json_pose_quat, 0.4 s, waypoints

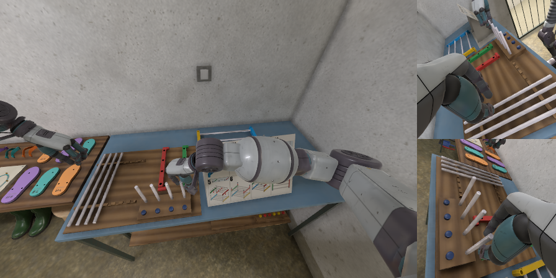R 487 63 149, 1 0 -100, 56 83 0, 9, tips 21 37 153, 23 79 155, 8 54 93. L 618 510 204, -1 0 -100, 0 100 0, 12, tips 21 -42 153, 29 -74 155, 6 -74 154. Base. Head -7 43. Camera 174 -10 689, 72 -9 -69, -12 -99 0
{"right": {"position": [0.487, 0.063, 0.149], "rotation": [0.002, 0.293, 0.956, 0.001], "gripper": 0.009, "thumb": [0.021, 0.037, 0.153], "index": [0.023, 0.079, 0.155], "middle": [0.008, 0.054, 0.093]}, "left": {"position": [0.618, 0.510, 0.204], "rotation": [0.003, 0.002, -1.000, 0.002], "gripper": 0.012, "thumb": [0.021, -0.042, 0.153], "index": [0.029, -0.074, 0.155], "middle": [0.006, -0.074, 0.154]}, "base": [0.000, 0.000, 0.000], "head": [-0.121, 0.759]}

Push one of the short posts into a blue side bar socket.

{"right": {"gripper": 0.000, "thumb": [0.021, 0.046, 0.153], "index": [0.024, 0.071, 0.155]}, "left": {"position": [0.618, 0.510, 0.203], "thumb": [0.022, -0.043, 0.153]}}
